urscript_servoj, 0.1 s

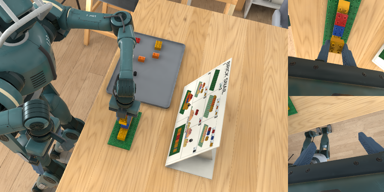R joints 2 124 25 107 -48 102 -151, 325 -354 325, 0 0 -100, 0 -100 0, 110. L joints 101 5 -98 80 -78 86 -17, 462 -41 106, 0 1 -100, 100 1 0, 30. Torso joints 433. Base. Camera 645 -718 1241, -10 58 -81, 96 28 8
servoj([0.0324, 2.1700, 0.4403, 1.8646, -0.8461, 1.7741, -2.6421]) # right
rq_move(0) # right
servoj([1.7593, 0.0939, -1.7060, 1.3881, -1.3662, 1.4977, -0.2893]) # left
rq_move(184) # left
set_torso([0.433])
set_base([0.000, 0.000, 0.0000])

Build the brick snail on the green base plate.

servoj([0.0315, 2.1709, 0.4412, 1.8641, -0.8447, 1.7735, -2.6418]) # right
servoj([1.7215, 0.0212, -1.7171, 1.3054, -1.3833, 1.4734, -0.2921]) # left
rq_move(255) # left
set_base([0.000, 0.000, 0.0001])
